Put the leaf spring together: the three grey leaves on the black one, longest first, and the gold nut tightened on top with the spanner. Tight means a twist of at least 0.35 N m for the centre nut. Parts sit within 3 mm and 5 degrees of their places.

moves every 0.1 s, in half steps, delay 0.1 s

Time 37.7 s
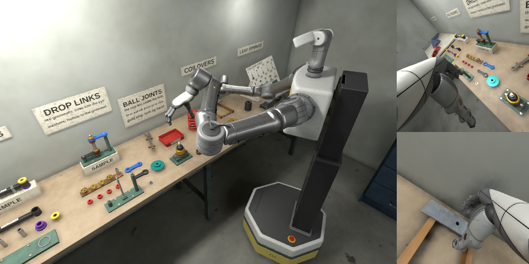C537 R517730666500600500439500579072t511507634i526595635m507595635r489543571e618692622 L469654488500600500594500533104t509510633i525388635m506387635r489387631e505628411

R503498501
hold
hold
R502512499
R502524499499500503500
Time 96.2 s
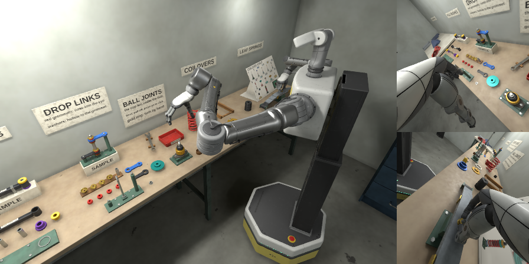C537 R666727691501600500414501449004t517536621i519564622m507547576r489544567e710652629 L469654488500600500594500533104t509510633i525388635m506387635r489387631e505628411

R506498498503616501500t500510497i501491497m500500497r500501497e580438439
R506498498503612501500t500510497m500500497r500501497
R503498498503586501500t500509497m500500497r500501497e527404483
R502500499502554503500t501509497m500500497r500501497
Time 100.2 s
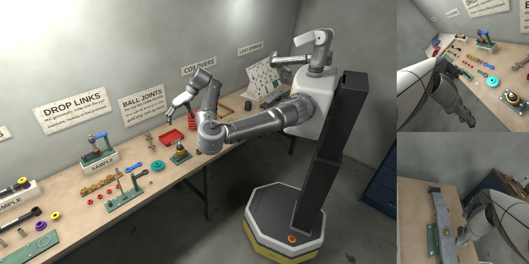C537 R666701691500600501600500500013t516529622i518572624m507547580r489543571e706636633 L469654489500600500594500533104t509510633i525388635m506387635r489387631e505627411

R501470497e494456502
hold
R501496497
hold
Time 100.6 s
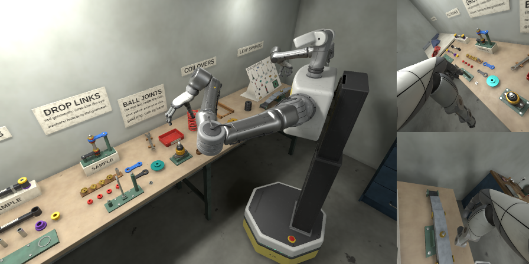C537 R666694691500600500600500500013t516529622i518572624m507547580r489543571e706626633 L469655488500600500594500533104t509510633i525388635m506387635r489387631e504628411

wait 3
R502498496
hold
hold
R502496496
B501502500
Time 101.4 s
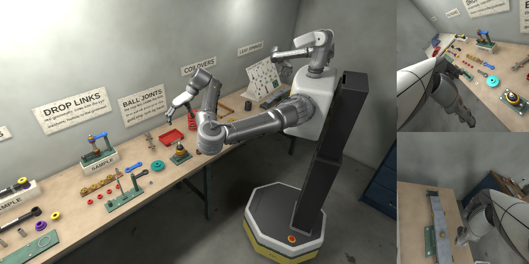C537 R666694691500600500600500500013t516529622i518572624m507547580r489543571e706626633 L469654488500600500594500533104t509510633i525388635m506387635r489387631e504628411

B504507500
B506513500
B509520500
B511526500
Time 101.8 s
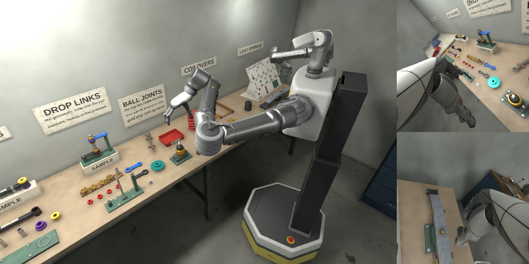C537 R664694689500600500600500500013t516529622i518572624m507547580r489543571e704626632 L466654487500600499594500533104t509510633i525388635m506387635r489387631e502628410

B514532500
B517538499
B520544499
B521548499
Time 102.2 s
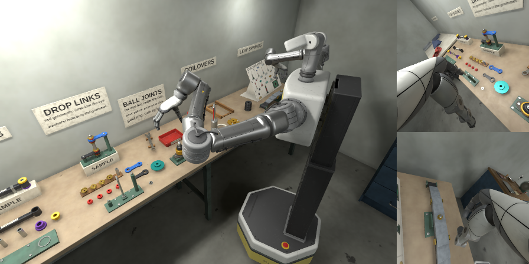C537 R652694679500600500600500500013t516529622i518572624m507547580r489543571e693626623 L454654477500600500594500533104t509510633i525388635m506387635r489387631e491628401

B523552500
B525557500
B527561500
B528564499
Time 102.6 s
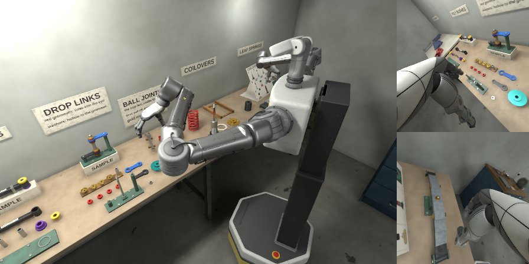C537 R632694664500600500600500499013t516529622i518572624m507547580r489543571e674626609 L435654462500600500594500533104t509510633i525388635m506387635r489387631e472628387

B529566499
B530568499
B530569500
B530570499
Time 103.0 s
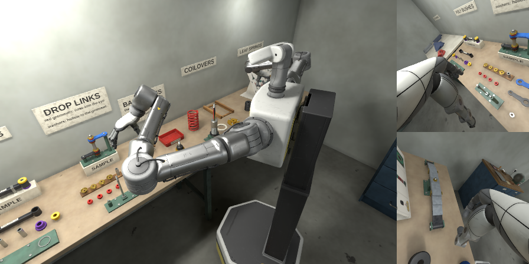C537 R609694645500600500600500499013t516529622i518572624m507547580r489543571e651626590 L410654444500600500595500533104t509510633i525388635m506387635r489387631e448628369

B531570499
B531569499
B530568500
B529566500
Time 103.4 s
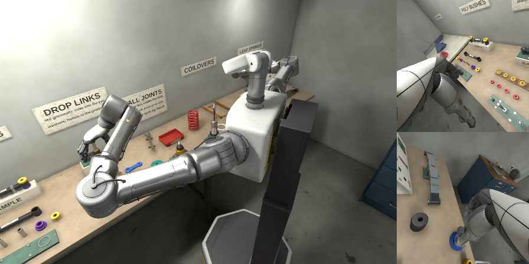C537 R584694626500600500600500499013t516529622i518572624m507547580r489543571e626626571 L385654425500600500595500532104t509510633i525388635m506387635r489387631e423628350

B528564499
B527560499
B525557499
B523553500
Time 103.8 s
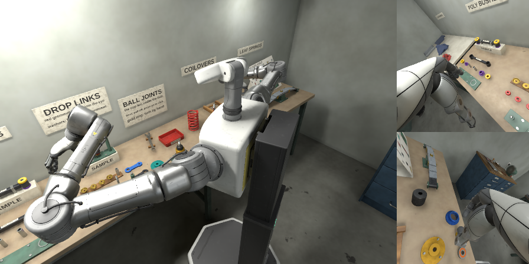C537 R561694609500600500600500499013t516529622i518572624m507547580r489543571e603626553 L362654408500600500595500532104t509510633i525388635m506387635r489387631e400628333

B521549500
B520544500
B517539499
R503500501 B515533499
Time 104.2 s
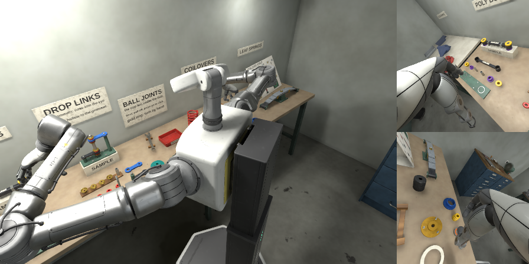C537 R544693595500600500600500499013t516529622i518572624m507547580r489543571e585626539 L345654395500600500595500532104t509510633i525388635m506387635r489387631e382628319

B512527500
B509520500
B506514500
B503508500
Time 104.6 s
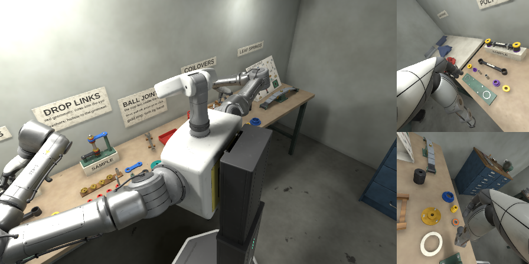C537 R535693589500600500600500499013t516529622i518572624m507547580r489543571e575626532 L336655388500600500595500532104t509510633i525388635m506387635r489387631e371628312

hold
hold
hold
hold
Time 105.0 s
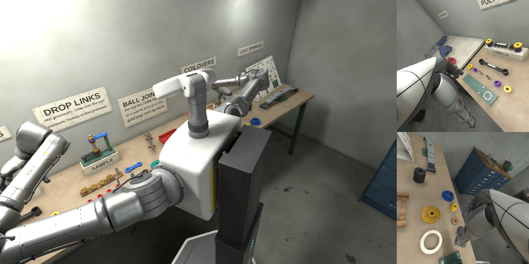C537 R535694588500600500600500499013t516529622i518572624m507547580r489543571e573626530 L335654388500600500595500532104t509510633i525388635m506387635r489387631e370628310

hold
hold
hold
hold
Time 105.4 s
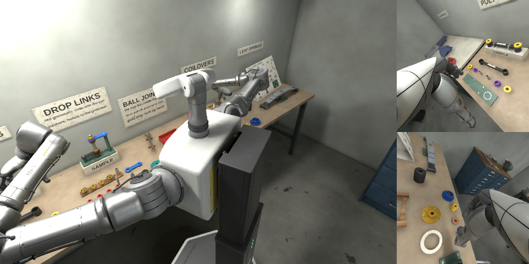C537 R534694588500600500600500499013t516529622i518572624m507547580r489543571e573626530 L335654388500600500595500532104t509510633i525388635m506387635r489387631e370628310

Ri500501500
Rt499497504i499505505m500500505
Rt497487510i501518511m499502522
Rt494472513i502531512m498524545
Rt494467508i505532506m499558548
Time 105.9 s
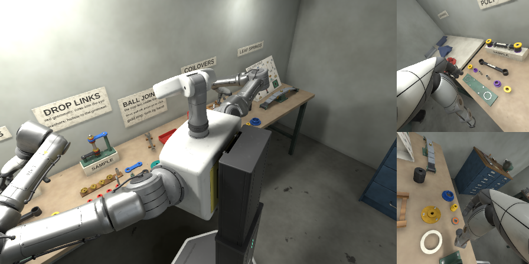C537 R535694588500600500600500499026t514522629i518584632m506546594r489543571e573626530 L335654388500600500595500532104t509510633i525388635m506387635r489387631e370628310

Rt496473501i506519501m501561532
Ri506510499m502539512
Rt499494498m501518500
hold
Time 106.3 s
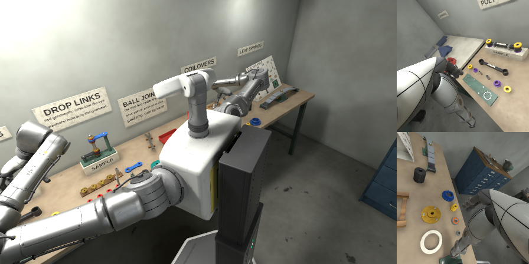C537 R535694588500600500600500499101t509491633i525611635m507607636r489543571e573626530 L335654388500600500595500532104t509510633i525388635m506387635r489387631e370628310

R498496497t500503500i501500500m500500499
R479492497500498500500t501507501i500496500m500493500e475472513
R456488497500496500500t502510501i500493500m500489500e458452520
R438482497502494499500t502511500i500491499m500489500e447450525
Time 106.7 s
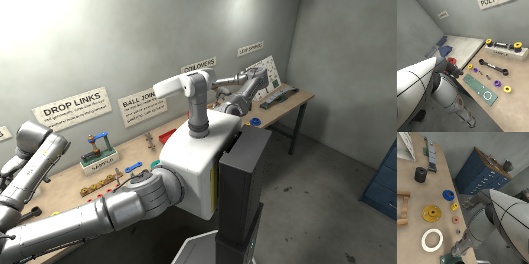C537 R532693588500600500600500500095t510495634i525607637m506606635r489543571e572625531 L335654388500600500595500532104t509510633i525388635m506387635r489387631e370628310

R431480496502494499500t502511500m500489500e442462525
R430476498500494500500t502510500i500495499m500489500
R425478498500494500500t502510500i500493500m500489500
R418480498500492500500t502511500i500491500m500489500e453558530
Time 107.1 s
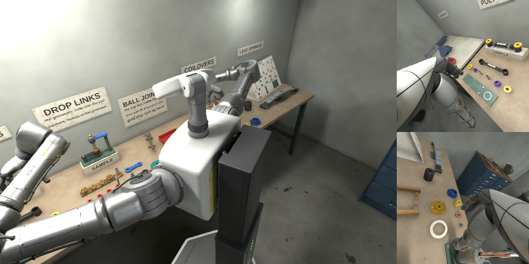C537 R517690588501600500600499504071t512508634i525599635m506592635r489543571e562618536 L335654388500600500595500532104t509510633i525388635m506387635r489387631e369628310

R411480498500492500500t502511500i500489500m500489500e438522530
R410478496500492500500t502510500i500489500m500489500e426488529
R410478493500492500500t501509500i500489500m500495500e424478525
R406482491501492502500t501507500i500489500m500495500e424484522
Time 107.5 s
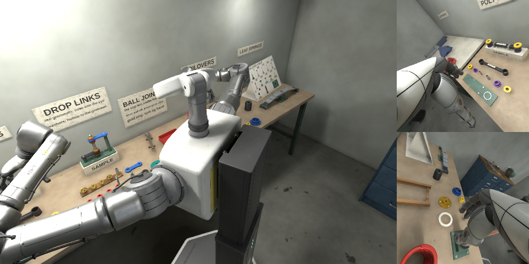C537 R499686588502600500600498509045t514521634i525586635m506579635r489543571e550623542 L335654388500600500595500532104t509510633i525388635m506387635r489387631e370628310

R403484489501490502500t500502500i500495500m500497500e419486521
R397490483502490499500t500502500i500495500e410490519
R392496479502490499500t499500500i500499500m500499500e404492516
R388504474502490499500t500506499i500497499m500497499r500500499e397500514
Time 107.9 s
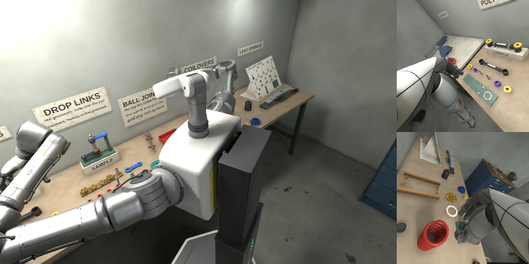C537 R478684586503600501599497516034t514525634i525577635m506575635r489543571e534620546 L335654388500600500595500532104t509510633i525388635m506387635r489387631e370628310

R390512469500488500500t500501500i500499500m500499500r500501500e397506509
R395520463500488500500t500503500i500498500m500498500r500500499e398506504
R399526458500490500500t500498501i500502501m500501501r500500501e398494496
R402532454502490499500i500499500e394488490
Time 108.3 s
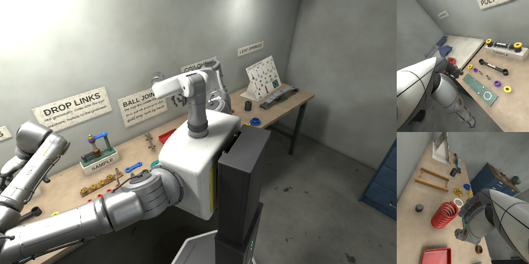C537 R456688580504600501597496523030t515528634i525575635m506574635r489544571e513620548 L335654388500600500595500532104t509510633i525388635m506387635r489387631e370628310

R405538452502490499500e392488484
R412544447500490500500e393488478
R415548445500492500500e392484469
R417550444500492500500e387486461
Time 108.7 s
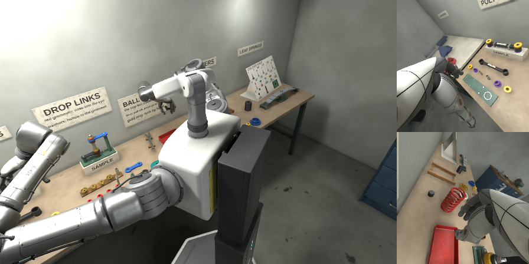C537 R436696570505600502595494530032t515527634i525575635m506574636r489544572e492617545 L335654388500600500595500532104t509510633i525388635m506387635r489387631e370628310

R418550443500490500500e384490453
R419552445500490500500e392508450
R421554446500492500500e403538453
R428564451500492500500e417558456
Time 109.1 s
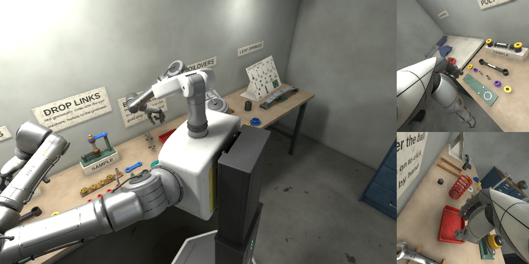C537 R418708559506600502593493536032t515527634i525575635m506574636r489544572e469615537 L335654388500600500595500532104t509510633i525388635m506387635r489387631e370628310

R440574458500492500500
R459580469
R474582478501496502500
R488570489
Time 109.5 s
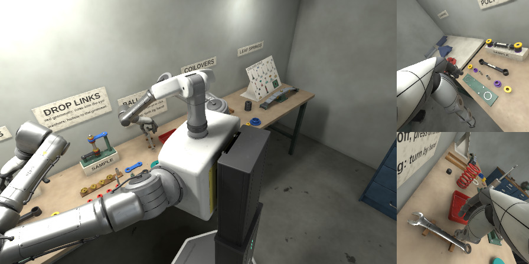C537 R407723551507600502592493540032t515527634i525575635m506574636r489544572e455627528 L335654388500600500595500532104t509510633i525388635m506387635r489387631e370628310

R498554497
R503530501
hold
hold
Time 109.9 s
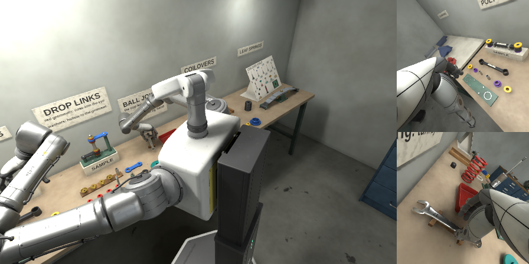C537 R405733550507600503591493541032t515527634i525575635m506574636r489544572e451637525 L335654388500600500595500532104t509510633i525388635m506387635r489387631e370628310

hold
R502498499
hold
R503500501
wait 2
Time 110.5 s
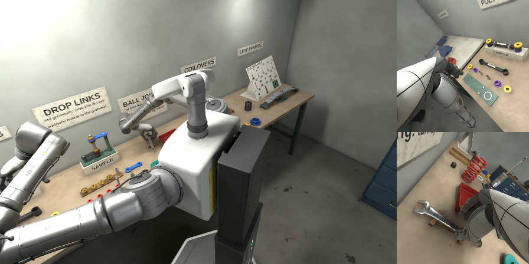C537 R405733550506600503591493541032t515527634i525575635m506574636r489544572e451637525 L335654388500600500595500532104t509510633i525388635m506387635r489387631e370628310

hold
R499506510500502500500
R496516519
R498526515500502500500
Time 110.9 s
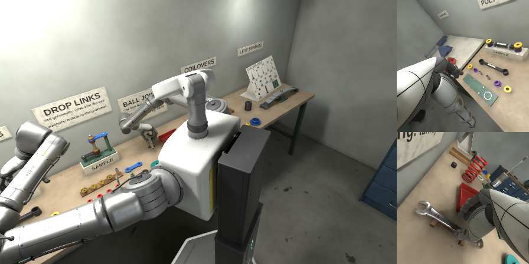C537 R405735552507600503591493540032t515527634i525575635m506574636r489544572e451638525 L335654387500600500595500532104t509510633i525388635m506387635r489387631e370628310

R500528507
R503524501
R502514499
R503506498
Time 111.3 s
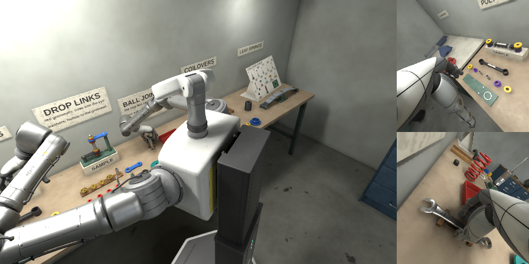C537 R404740553507600503592493539032t515527634i525575635m506574636r489544572e450643522 L335654388500600500595500532104t509510633i525388635m506387635r489387631e370628310

hold
Rt500503500i500499500m500498500
Rt501506500i500496500m500494500
hold
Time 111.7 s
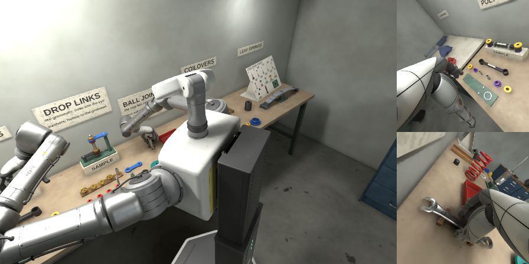C537 R404741553507600503592493539030t515528634i525574635m506574636r489544572e449644522 L335654388500600500595500532104t509510633i525388635m506387635r489387631e370628310

Rt501505500i500496501m500494500
Rt501505500i500496500m500494500
Rt500502500i500495500m500494500
Rt500499500i500494500m500494500
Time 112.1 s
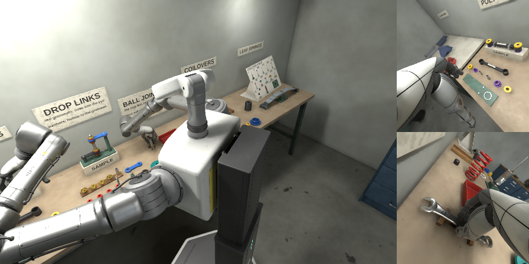C537 R404741553507600503592493539017t516534635i525569636m506566636r489544572e449644522 L335654388500600500595500532104t509510633i525388635m506387635r489387631e370628310

Ri500495500m500499499
Ri500495500
Ri500494499
Rt501508498i500497499m500496499r500500499
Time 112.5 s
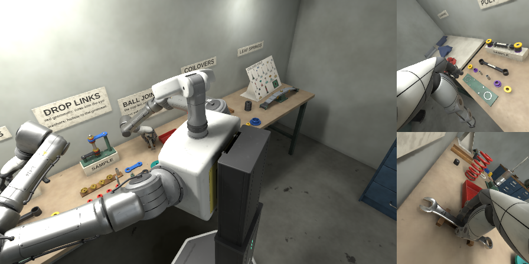C537 R404740553507600503592493539016t515531635i526564636m506564635r489544572e450644522 L335654388500600500595500532104t509510633i525388635m506387635r489387631e370628310

Rt502519494i499493497m500491497r500500497
Rt503529489i497489495m500487494
Rt503530489i497487495m499486494r500500497
Rt503528490r500500497
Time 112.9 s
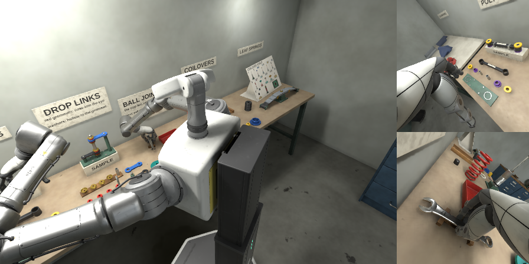C537 R404741553507600503592493539012t516534634i525563635m507563635r489544569e449644522 L335654388500600500595500532104t509510633i525388635m506387635r489387631e370628310

Rt503527490r500500497
Rt503527489i498486494m500486493r500500497
Rt503527489r500501497
Rt503527490r500501497
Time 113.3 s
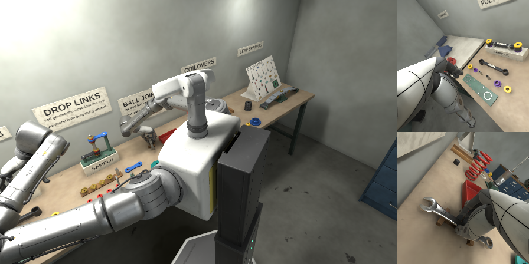C537 R404741553507600503592493539012t516534634i526563635m507562635r489544565e449644522 L335654388500600500595500532104t509510633i525388635m506387635r489387631e370628310

Rt503528489i497487495r500501497
R503484501t503528489r500501497e495492496
R503466501t503528489e498474501
R504440500t503528489r500501498
